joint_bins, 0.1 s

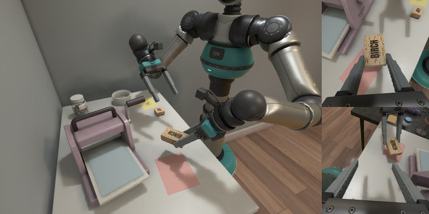R joints 33 23 -16 119 77 -99 146, 371 -13 158, 8 74 -67, 100 -5 7, 80. L joints 35 44 -25 100 -95 82 -46, 445 132 89, 18 -64 -74, -97 -24 -3, 48. Torso joints 194. Camera 769 388 473, -57 -62 -55, -72 69 -2

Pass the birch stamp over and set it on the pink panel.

128 128 130 129 130 128 130 255 124 127 132 118 125 122 125 120 128
